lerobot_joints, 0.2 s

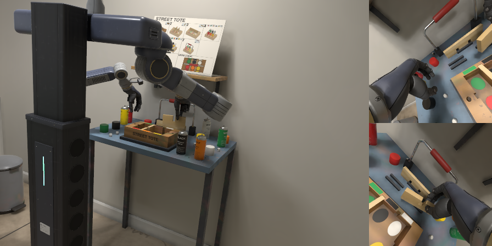R joints 36 65 -80 94 41 -72 40, 556 -94 123, 0 0 -100, 97 26 0, 6, tips 15 37 124, 24 58 126, 6 58 125, -10 40 59, -21 41 53. L joints 46 57 -80 107 31 -84 50, 509 152 124, 0 0 -100, -100 0 0, 26, tips 15 -26 124, 24 -67 125, 7 -67 126, -10 -41 66, -21 -40 60. Torso joints 598. Base. Camera -727 -706 460, 88 39 -25, 43 -90 11
{"right_j1.pos": 35.8, "right_j2.pos": 64.5, "right_j3.pos": -79.9, "right_j4.pos": 94.0, "right_j5.pos": 41.2, "right_j6.pos": -71.9, "right_j7.pos": 40.1, "right_grip.pos": 7, "right_thumb_x.pos": 15.2, "right_thumb_y.pos": 37.1, "right_thumb_z.pos": 124.0, "right_index_x.pos": 23.6, "right_index_y.pos": 58.4, "right_index_z.pos": 125.7, "right_middle_x.pos": 6.0, "right_middle_y.pos": 58.5, "right_middle_z.pos": 124.8, "right_ring_x.pos": -9.6, "right_ring_y.pos": 40.4, "right_ring_z.pos": 58.7, "right_little_x.pos": -21.3, "right_little_y.pos": 40.5, "right_little_z.pos": 53.2, "left_j1.pos": 46.3, "left_j2.pos": 56.6, "left_j3.pos": -79.7, "left_j4.pos": 107.5, "left_j5.pos": 30.8, "left_j6.pos": -84.3, "left_j7.pos": 50.0, "left_grip.pos": 27, "left_thumb_x.pos": 14.7, "left_thumb_y.pos": -26.1, "left_thumb_z.pos": 124.3, "left_index_x.pos": 23.6, "left_index_y.pos": -67.3, "left_index_z.pos": 125.3, "left_middle_x.pos": 6.6, "left_middle_y.pos": -67.3, "left_middle_z.pos": 125.6, "left_ring_x.pos": -9.7, "left_ring_y.pos": -40.5, "left_ring_z.pos": 65.9, "left_little_x.pos": -20.9, "left_little_y.pos": -39.5, "left_little_z.pos": 59.5, "t1.pos": 598.4, "forward.pos": 0.0, "left.pos": 0.0, "turn_left.pos": 0.0}

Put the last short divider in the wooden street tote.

{"right_j1.pos": 37.6, "right_j2.pos": 66.2, "right_j3.pos": -78.3, "right_j4.pos": 96.7, "right_j5.pos": 48.3, "right_j6.pos": -70.8, "right_j7.pos": 31.1, "right_grip.pos": 0, "right_thumb_x.pos": 18.3, "right_thumb_y.pos": 61.4, "right_thumb_z.pos": 113.5, "right_index_x.pos": 21.2, "right_index_y.pos": 45.2, "right_index_z.pos": 120.8, "right_middle_x.pos": 5.1, "right_middle_y.pos": 47.5, "right_middle_z.pos": 120.1, "right_ring_x.pos": -9.6, "right_ring_y.pos": 41.2, "right_ring_z.pos": 57.3, "right_little_x.pos": -21.2, "right_little_y.pos": 41.1, "right_little_z.pos": 52.4, "left_j1.pos": 46.3, "left_j2.pos": 56.6, "left_j3.pos": -79.7, "left_j4.pos": 107.5, "left_j5.pos": 30.8, "left_j6.pos": -84.3, "left_j7.pos": 50.0, "left_grip.pos": 28, "left_thumb_x.pos": 14.6, "left_thumb_y.pos": -26.1, "left_thumb_z.pos": 124.3, "left_index_x.pos": 23.6, "left_index_y.pos": -67.9, "left_index_z.pos": 125.3, "left_middle_x.pos": 6.7, "left_middle_y.pos": -68.1, "left_middle_z.pos": 125.7, "left_ring_x.pos": -9.7, "left_ring_y.pos": -40.3, "left_ring_z.pos": 65.3, "left_little_x.pos": -21.2, "left_little_y.pos": -39.4, "left_little_z.pos": 59.1, "t1.pos": 598.4, "forward.pos": 0.1, "left.pos": 0.0, "turn_left.pos": 0.0}
